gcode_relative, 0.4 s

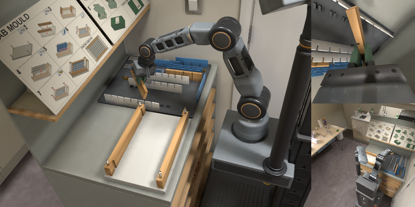R 576 -23 137, 35 5 -94, 67 69 28, 12. Base. Camera 18 934 968, 34 -66 -67, -92 -37 -10

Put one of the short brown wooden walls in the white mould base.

G91 G1 X-54.6 Y76.0 Z15.2 A-4.0 B4.3 C12.4 S0.0
